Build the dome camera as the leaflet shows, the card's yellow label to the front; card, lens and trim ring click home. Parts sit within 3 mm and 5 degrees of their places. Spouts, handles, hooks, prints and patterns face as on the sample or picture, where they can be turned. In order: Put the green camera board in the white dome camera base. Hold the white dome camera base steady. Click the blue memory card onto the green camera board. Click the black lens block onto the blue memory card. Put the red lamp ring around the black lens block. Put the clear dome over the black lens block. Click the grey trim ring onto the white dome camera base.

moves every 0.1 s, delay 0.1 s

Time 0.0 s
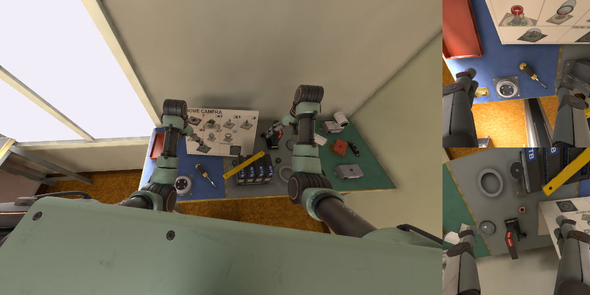C559 R574645351500600500401500511126t500425646i512574647m488574647e565612276 L457656346500600500599500489126t500575645i512426647m488426647e449623271

R500499499 L500499499
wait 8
L498500498t500499500i500501500m500501500
L493504494t500491500i500509500m500509500
L485508489t500488500i500512500m500512500
L474515482t500489500i500511500m500511500
L465519477500499500500t500491500i500511500m500511500
L460523474t500493500i500511500m500511500
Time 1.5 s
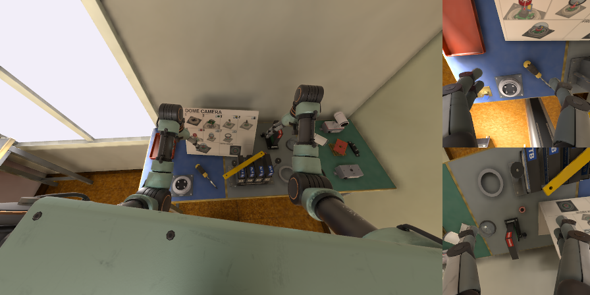C559 R574645351500600500401500511126t500425646i512574647m488574647e565612276 L451660342500600500599500489110t500564646i512437647m488437647e442625266

L458524472t500494500i500511500m500511500
L459524473t500494500i500511500m500511500
R500499499 L459525473t500494500i500511497m500511497
L459526473500499500500t500493499i500511493m500511493
L460525474t500492499i500512487m500512487
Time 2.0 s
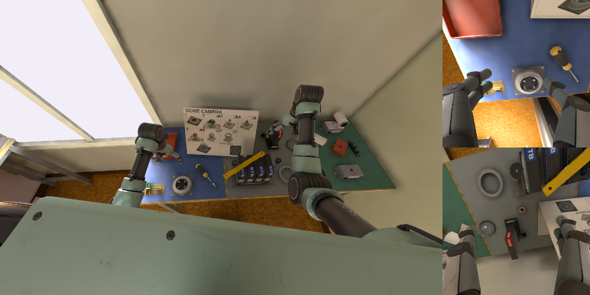C559 R574645351500600500401500511126t500425646i512574647m488574647e566612276 L430673329500600500599500490084t500554646i512453646m488453646e419626251

L460526473t500491497i500511486m500511486
L460526473t500491494i500504493m500504493
L460526473500499500500t500491491i500503495m500503495
L461525474t500492490
L464525476t500496494
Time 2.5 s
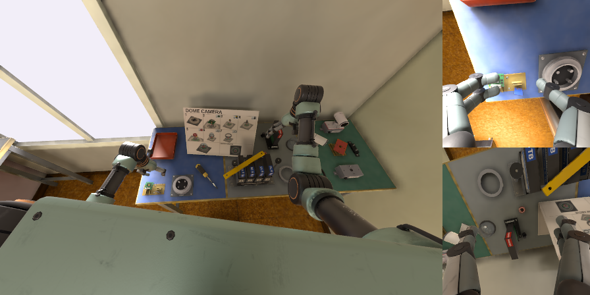C559 R574644351500600500401500511126t500425646i512574647m488574647e566612277 L410687316500600499600500491057t500541640i512467632m488467632e398617238

L470523480t500497495
L481519486t500497496
L491514493t500497498i500501500m500501500
L498508497t500496501i500504499m500504499
L500503499t500499498i500499500m500499500
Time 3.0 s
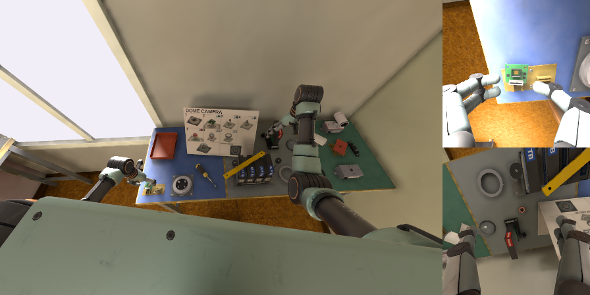C559 R574644352500600500401500511126t500425646i512574647m488574647e566612277 L397698307500600499600500491048t500534631i512469630m488469630e391611233

L501501499t500500498i500499500m500499500
hold
hold
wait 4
L501498498
hold
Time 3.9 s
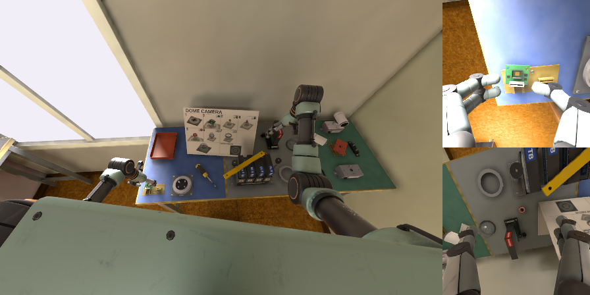C559 R574645352500600500401500511126t500425646i512574647m488574647e566612277 L397699307500600499600500491047t500533630i512469630m488469630e392612233

L501498498
hold
hold
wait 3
L501507500501499500500
L501516500
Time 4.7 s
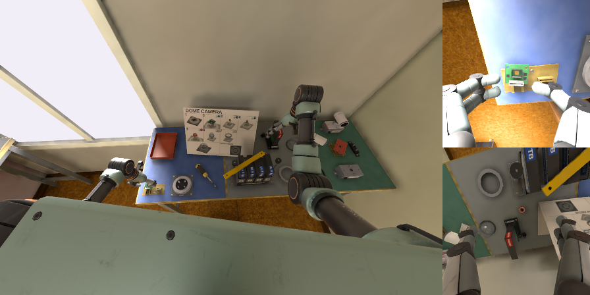C559 R574645352500600500401500511126t500425646i512574647m488574647e566612277 L397699307500600500600500491047t500533630i512469630m488469630e392612233

L501518500
L501514500
L500509500
L501505498
hold
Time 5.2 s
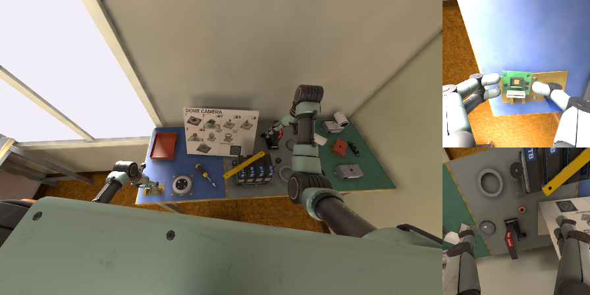C559 R574645352500600500401500511126t500425646i512574647m488574647e566612277 L397707307500600500600500492047t500533630i512469630m488469630e396616234

hold
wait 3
Lt500496500i500505501m500505501
hold
Li500505500m500505500
Lt500494500i500505500m500505500
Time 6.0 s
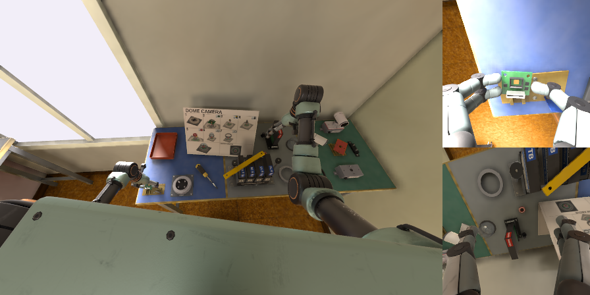C559 R574645352500600500401500511126t500425646i512574647m488574647e566612277 L397707307500600500600500492042t500531630i512472631m488472631e397616234

Lt500499500i500501500m500501500
Lt500497499i500502499m500502499
L500500499t500497498i500502499m500502499
Lt500496498i500503499m500503499
L501495499t500495498
L501487499500502500500i500504499m500504499
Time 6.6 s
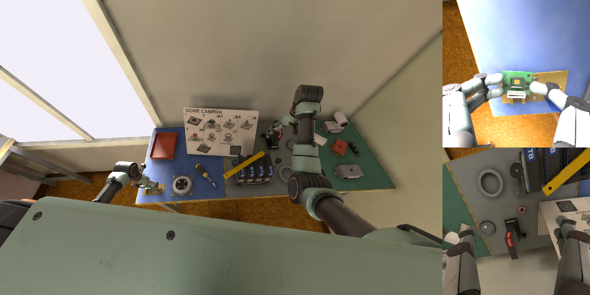C559 R574645352500600500401500511126t500425646i512574647m488574647e566612277 L397707307500600500600500492039t500530630i512474631m488474631e397616234

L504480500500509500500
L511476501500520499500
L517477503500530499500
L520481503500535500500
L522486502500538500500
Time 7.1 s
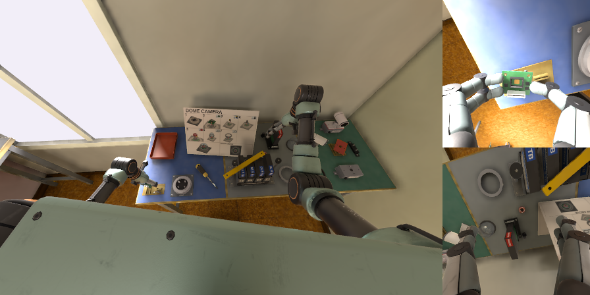C559 R574644352500600500401500511126t500425646i512574647m488574647e566612277 L401698308501600500594499467039t500529630i512474631m488474631e394613233

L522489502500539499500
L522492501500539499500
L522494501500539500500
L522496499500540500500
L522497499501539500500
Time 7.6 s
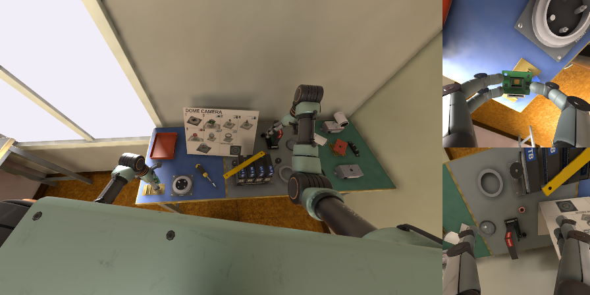C559 R574645352500600500401500511126t500425646i512574647m488574647e566612277 L412693310501600500552499414039t500529630i512474631m488474631e399617233

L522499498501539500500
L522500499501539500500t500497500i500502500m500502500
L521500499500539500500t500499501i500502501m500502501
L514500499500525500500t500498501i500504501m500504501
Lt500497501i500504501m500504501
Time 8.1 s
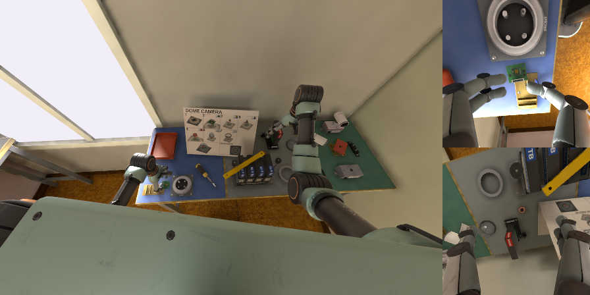C559 R574645352500600500401500511126t500425646i512574647m488574647e566612277 L423693310501600500485500401029t500524629i512478630m488478630e410623232

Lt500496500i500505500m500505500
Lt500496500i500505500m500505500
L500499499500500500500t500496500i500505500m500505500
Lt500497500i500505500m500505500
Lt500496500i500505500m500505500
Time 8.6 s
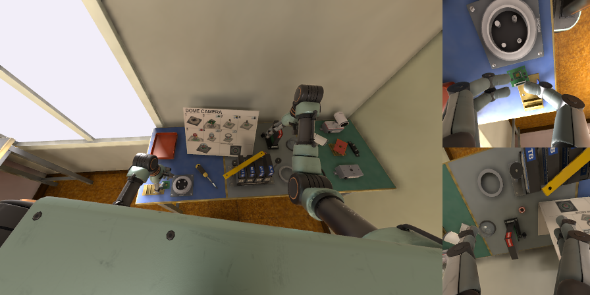C559 R574645352500600500401500511126t500425646i512574647m488574647e566612277 L424693310501600500476500403018t500519629i512484631m488484631e411623232

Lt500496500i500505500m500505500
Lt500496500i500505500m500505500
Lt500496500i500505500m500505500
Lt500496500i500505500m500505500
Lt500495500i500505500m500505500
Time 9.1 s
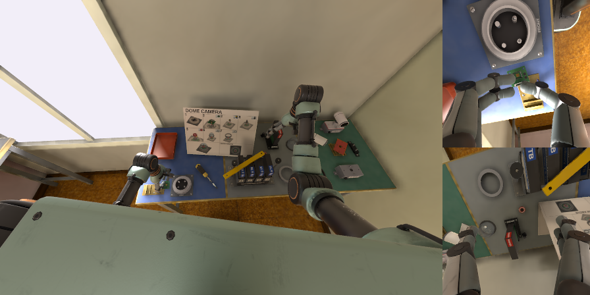C559 R574645352500600500401500511126t500425646i512574647m488574647e566612277 L424693310501600500476500403006t500514630i512491631m488491631e411623232

L500498499500499501500t500506500i500489500m500489500
L500495499500497502500t500516500i500483499m500483499
L500496499500493504500t500521501i500477500m500477500
L499503499500488508500i500482500m500482500
L499510499500483512500
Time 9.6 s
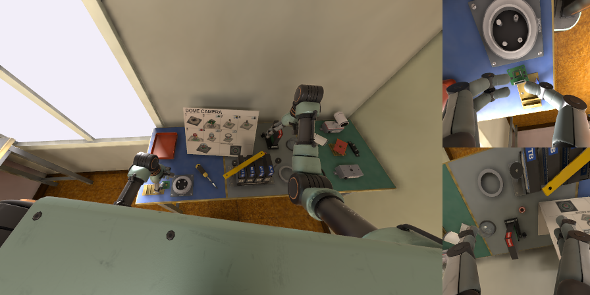C559 R574645352500600500401500511126t500425646i512574647m488574647e566612277 L424692310498600500481499402027t500524630i512480630m488480630e412624232

L499513499501481514500
L499512499501482515500
L499510499502486513500
L499509499501491510500t500500499
L498510498501495506500
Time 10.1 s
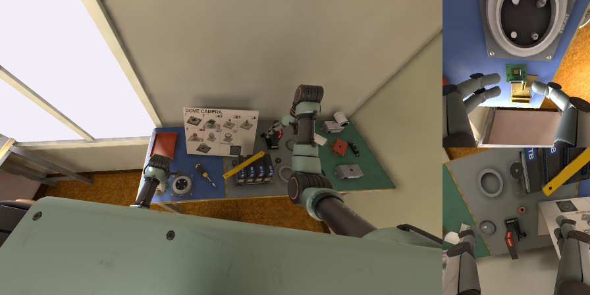C559 R574645352500600500401500511126t500425646i512574647m488574647e565612277 L422698310476597497511499401047t500533631i512469631m488469631e427628233

L498509498501498503500
L498505498
L499501499500500500500
hold
hold
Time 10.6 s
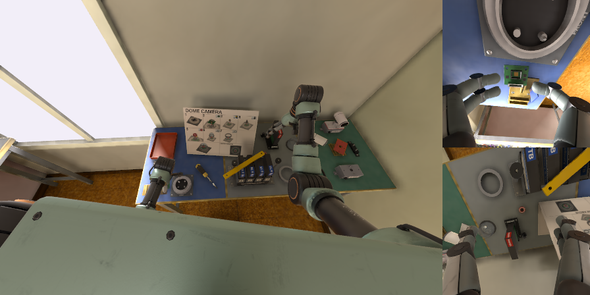C559 R574645352500600500401500511126t500425646i512574647m488574647e566612277 L422702309471596496516501401047t500533630i512469631m488469631e430629234

hold
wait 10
L499501499
L499503499
L498504499500500499500
L498505499
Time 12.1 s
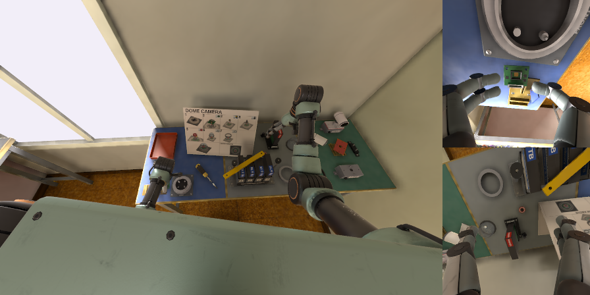C559 R574645352500600500401500511126t500425646i512574647m488574647e565612277 L421703309471596496515501401047t500533630i512469631m488469631e430629234

L498505499500500499500
L498505500
L498505499
L499505499
L499504499
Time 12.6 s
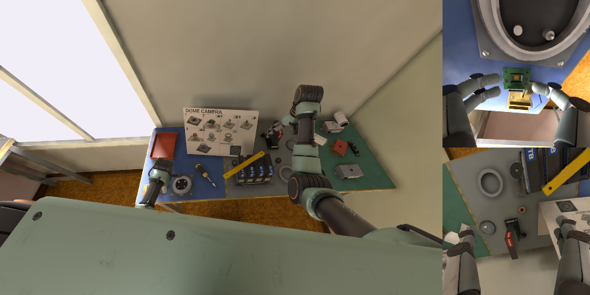C559 R574645351500600500401500511126t500425646i512574647m488574647e565612277 L420706309472596496516500401047t500533630i512469631m488469631e429629235

L498504499
L498505499
L498505499
L499503499
hold
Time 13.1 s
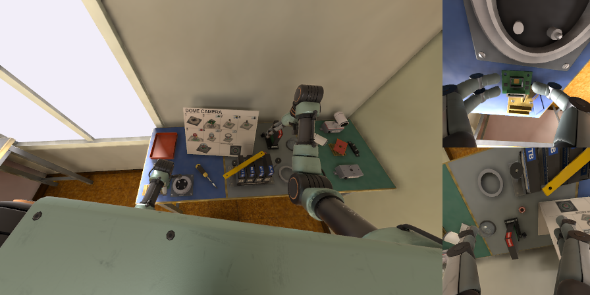C559 R574645352500600500401500511126t500425646i512574647m488574647e565612277 L419708309472596496515500401047t500533630i512469631m488469631e429629236

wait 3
Lt500496500i500505500m500505500
hold
Li500505500m500505500
Lt500497500i500505500m500505500
Lt500498499i500501499m500501499
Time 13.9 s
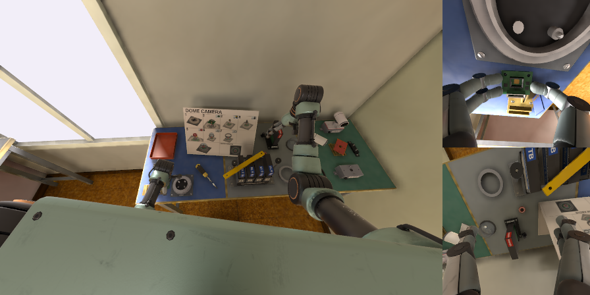C559 R574645352500600500401500511126t500425646i512574647m488574647e565612277 L419709309472596496515500401041t500530630i512472631m488472631e429629236

Lt500496499i500502499m500502499
hold
L500498499t500496499i500503499m500503499
L500497499
L500495499
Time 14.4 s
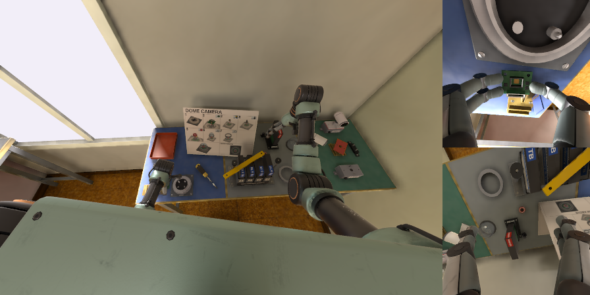C559 R574645352500600500401500511126t500425646i512574647m488574647e565612277 L419708309472596496516500401039t500529630i512473631m488473630e429629236

L500493499
L500491499
L500491499
L500492499
L500494499
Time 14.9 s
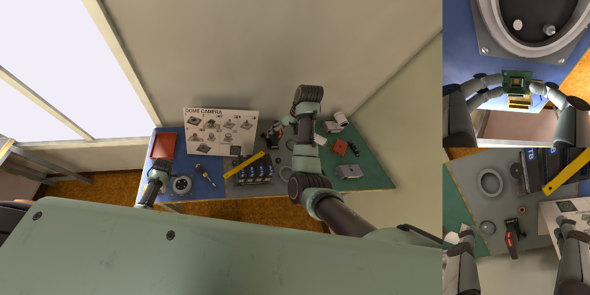C559 R574645352500600500401500511126t500425646i512574647m488574647e565612277 L419705309472596496515500401039t500529630i512473631m488473630e428628235

L500496499
hold
hold
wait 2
L502493500499506498500
L504486500497513495500
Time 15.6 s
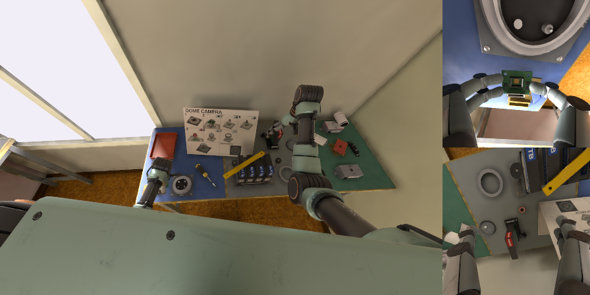C559 R574645352500600500401500511126t500425646i512574647m488574647e565612277 L419704309472596496515500401039t500529630i512473631m488473630e428628234

L505479500495523492500
L507477500495531491500
L512480501495536491500
L516486500495537491500
L519493499495538492500
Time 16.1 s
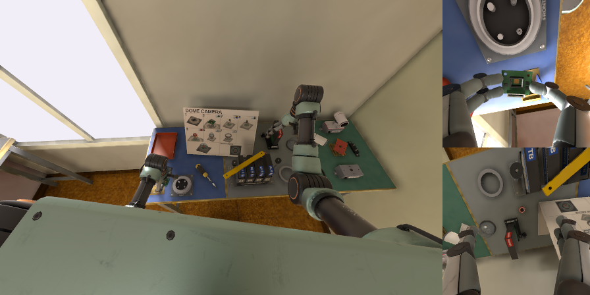C559 R574645352500600500401500511126t500425646i512574647m488574647e566612277 L423695310483599498472494404039t500529630i512473631m488473630e423627232

L521498498496538493500
L522502498498538494500
L523505499499539494500
L522506498499538495500
L521506499500536495500
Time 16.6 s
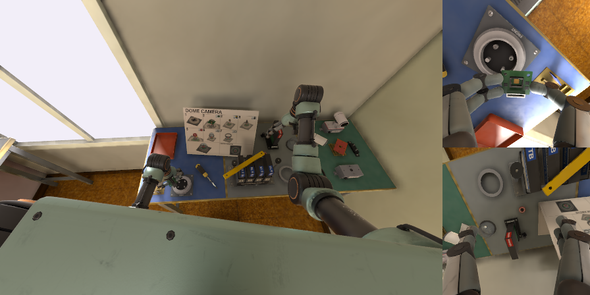C559 R574645352500600500401500511126t500425646i512574647m488574647e565612277 L434694310495600500417496444039t500529630i512473631m488473630e426628231

L518507499500532496500
L514508499500527497500
L509508499501517498500
L504508499501508499500
L501507498
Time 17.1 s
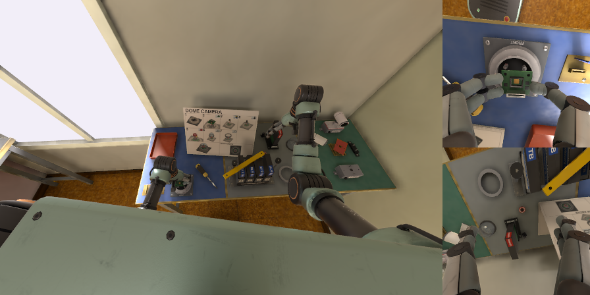C559 R574645352500600500401500511126t500425646i512574647m488574647e565612277 L443698310501600501400502491039t500529630i512473631m488473630e432629231

L501504499
L500501499500500500500
hold
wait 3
L501500498
L501502498
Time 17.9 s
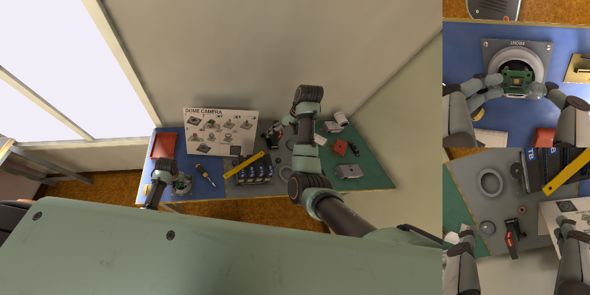C559 R574645352500600500401500511126t500425646i512574647m488574647e565612277 L443701310502600501400502494039t500529630i512473631m488473630e433629231

L502504498
L501504499
L500504500
L500505499
L500504499
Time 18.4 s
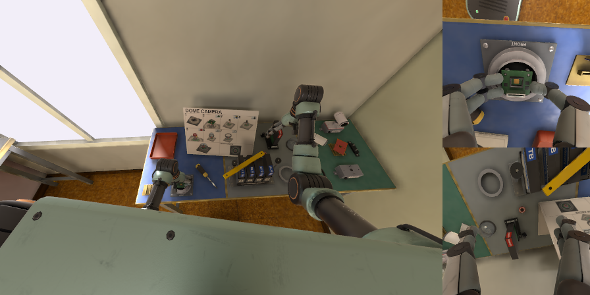C559 R574645352500600500401500511126t500425646i512574647m488574647e565612277 L444703310502600501400502494039t500529630i512473631m488473630e434629231

hold
hold
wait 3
L500500499t500498499i500501500m500501500
L500501499t500500499i500501500m500501500
Lt500502500i500498500m500498500
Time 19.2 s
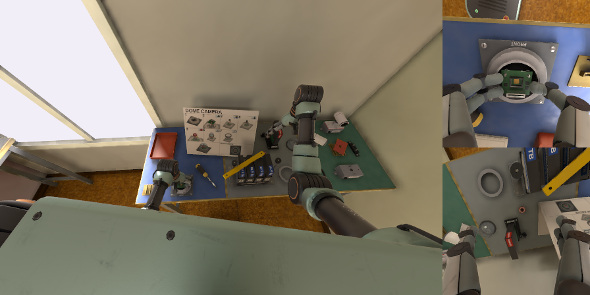C559 R574645352500600500401500511126t500425646i512574647m488574647e565612277 L444704310502600501400502494039t500529630i512473631m488473631e434629232

Lt500503501i500497500m500497500
Lt500505501i500495500m500495500
L499500499t500505502i500495501m500495501
L499499499t500505502i500495501m500495501
L499498499t500505502
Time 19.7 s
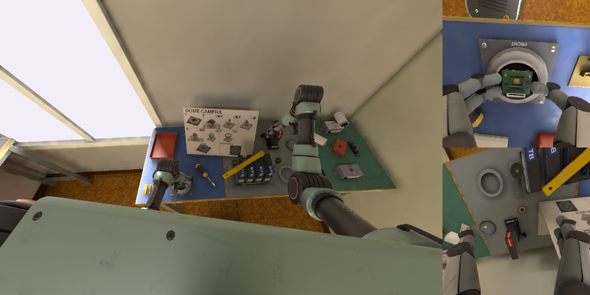C559 R574645352500600500401500511126t500425646i512574647m488574647e565612277 L444704310502600501400502494044t500531629i512470630m488470630e434629232

L499494499i500497501m500497501
L499489499t500504501i500499500m500499500
L499487499t500501500i500501500
L500488498t500499499m500501500
Lt500498499
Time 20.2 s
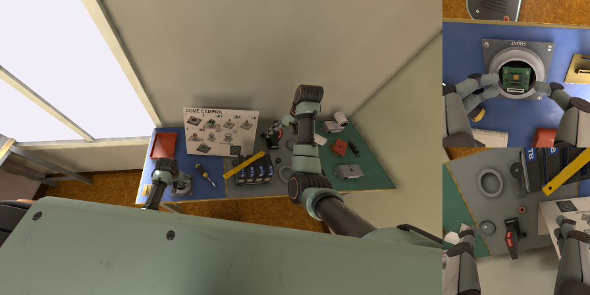C559 R574645352500600500401500511126t500425646i512574647m488574647e566612277 L443700310502600501400502494052t500536631i512466631m488467631e433629231

hold
L500499500
hold
hold
hold
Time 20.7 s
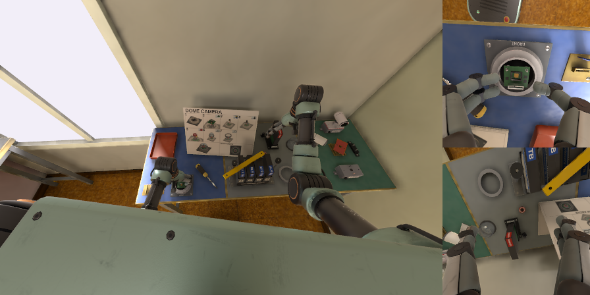C559 R574645352500600500401500511126t500425646i512574647m488574647e565612277 L443698310502600501400502494050t500534630i512467631m488467631e433629231

Lt500501502i500498502m500498502
Lt500508509i500489509m500490509
Lt500523515i500475515m500475515
Lt500535513i500469513m500469513
Lt500527508i500474507m500474507
Lt500517501
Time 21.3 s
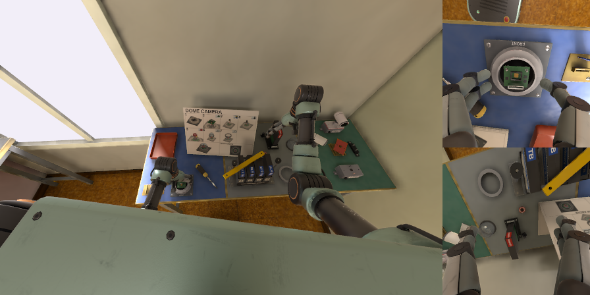C559 R574645352500600500401500511126t500425646i512574647m488574647e565612277 L443698310502600501400502494094t500555645i512444645m488444646e433629231

Lt500509499i500491500m500490500
hold
hold
hold
L499495498500495500500t500491500i500508500m500509500
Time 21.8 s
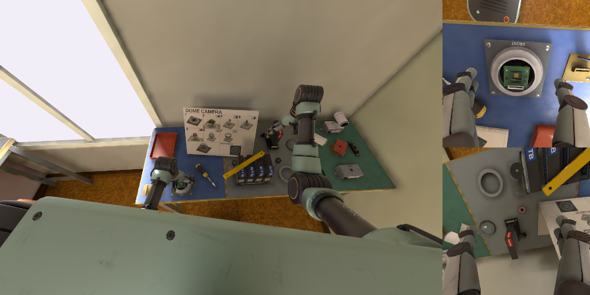C559 R574645352500600500401500511126t500425646i512574647m488574647e565612277 L443698310502600501400502494126t500575645i512426647m488425647e433629231

L497491497500489500500t500488500i500512500m500513500
L495487495501484500500t500488499
L492485494501480499500t500491499i500510499m500509499
L486484492501474499500t500493500i500510500m500510500
L480484490501468499500t500494500i500511499m500511499
